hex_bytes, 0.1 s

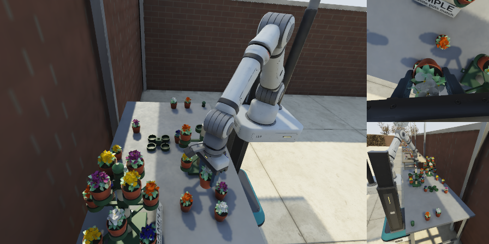R 121 518 444, 0 100 0, -51 0 86, 54. Base. Camera 1506, 4 55 83, 100 -7 0

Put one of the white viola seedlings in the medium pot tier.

7D78087C480280A7EB88E800800800
